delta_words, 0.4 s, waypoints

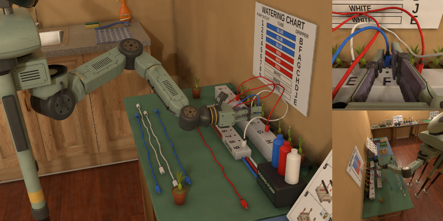R 279 612 1212, 97 6 22, 22 0 -98, 13. Base. Camera 720, -3 44 90, 100 6 0

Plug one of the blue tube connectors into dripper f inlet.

R right 4 away 1 tipaway 0 close 13
